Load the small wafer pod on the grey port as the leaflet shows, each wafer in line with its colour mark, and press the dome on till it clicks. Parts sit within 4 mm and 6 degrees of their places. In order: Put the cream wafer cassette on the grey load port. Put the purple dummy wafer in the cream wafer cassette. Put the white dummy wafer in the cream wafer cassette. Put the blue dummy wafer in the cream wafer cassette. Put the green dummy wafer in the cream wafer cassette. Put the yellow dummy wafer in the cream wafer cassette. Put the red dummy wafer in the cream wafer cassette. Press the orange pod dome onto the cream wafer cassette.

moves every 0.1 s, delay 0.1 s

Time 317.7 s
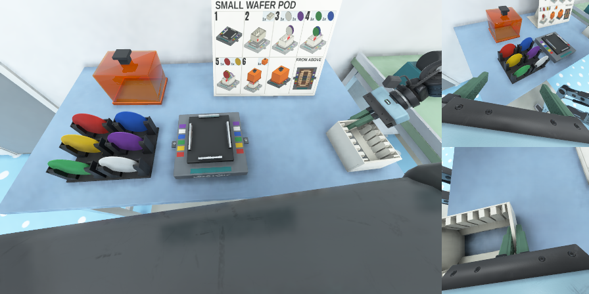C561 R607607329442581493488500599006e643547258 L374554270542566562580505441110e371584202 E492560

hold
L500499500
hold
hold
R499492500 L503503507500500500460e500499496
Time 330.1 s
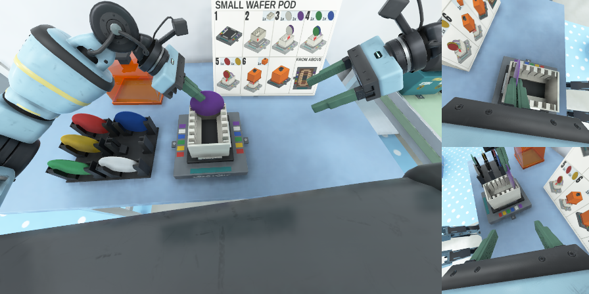C561 R554565322430571511516500599078e643542259 L489578333563577504506500400001e400560282 E492560

L500513500
L500510500
L500508500
hold
hold
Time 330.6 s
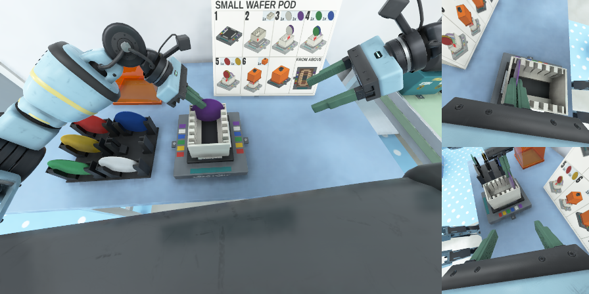C561 R554565322430571511516500599078e643542259 L489584333563577504506500400001e400563281 E492560

L500502500500500500511
hold
hold
hold
hold
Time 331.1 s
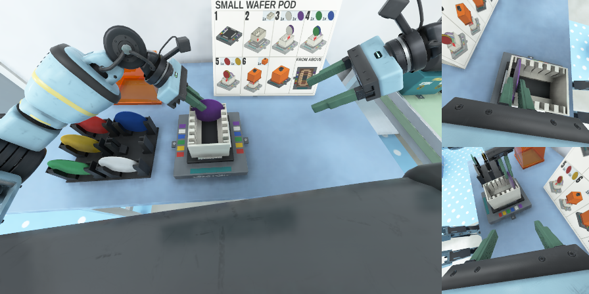C561 R554565322430571511516500599078e643542259 L489585333563577504506500400012e400563281 E492560

hold
L500492500
L498483500
L490476498
L481474494500500500512
L469481485
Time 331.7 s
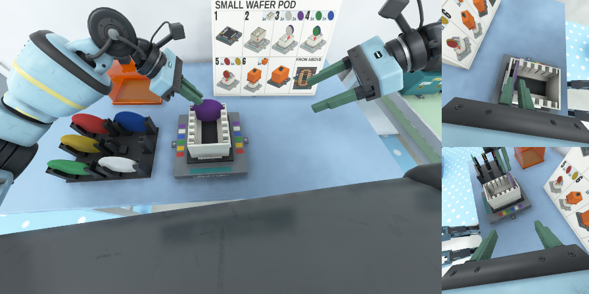C561 R554565322430571511516500599078e642542259 L486577332563577504506501400014e398560281 E492560

L461492475499500501500e464494475
L457500469e462498469
L458503468e464501465
L458504468499501501500
L458503468
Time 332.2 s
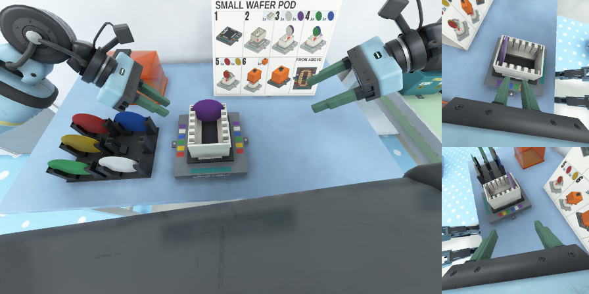C561 R554565322430571511516500599078e643542259 L465574318562578504506500400024e381558268 E492560

L458504468
L458504467500500501500
L458505468
L460507470499500501500
L464511474499501501500
